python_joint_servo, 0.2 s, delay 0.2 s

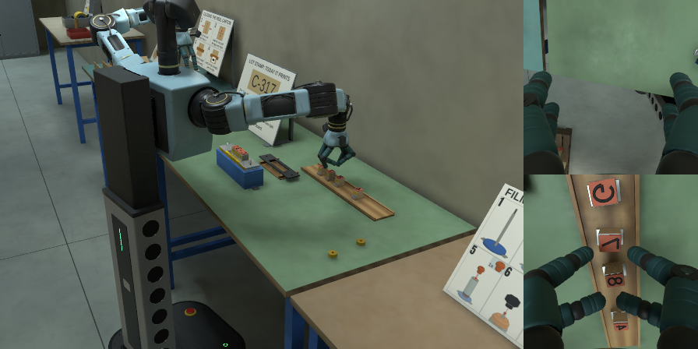R joints 105 45 -121 88 102 -70 56, 523 -259 70, 0 0 -100, 95 -31 0, 32, tips 19 -24 131, 19 24 131, -19 13 105, -19 -13 105. L joints 15 118 0 104 -60 98 -78, 364 438 314, 0 0 -100, 0 -100 0, 112, tips 19 66 131, 19 -66 131, -19 -66 131, -19 66 131. Torso joints 709. Base. Camera -736 -1400 826, 57 70 -42, 77 -63 0
right.servo_j([1.836, 0.794, -2.116, 1.541, 1.778, -1.229, 0.977])
right.gripper.move(0.032)
right.move_thumb(0.019, -0.024, 0.131)
right.move_index(0.019, 0.024, 0.131)
right.move_middle(-0.019, 0.013, 0.105)
right.move_ring(-0.019, -0.013, 0.105)
left.servo_j([0.265, 2.053, -0.001, 1.815, -1.043, 1.715, -1.353])
left.gripper.move(0.112)
left.move_thumb(0.019, 0.066, 0.131)
left.move_index(0.019, -0.066, 0.131)
left.move_middle(-0.019, -0.066, 0.131)
left.move_ring(-0.019, 0.066, 0.131)
torso.move(0.709)
base.move(0.000, 0.000, 0.000)

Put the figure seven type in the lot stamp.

right.servo_j([1.783, 0.774, -2.122, 1.514, 1.757, -1.184, 0.979])
left.servo_j([0.264, 2.053, -0.001, 1.815, -1.043, 1.715, -1.353])
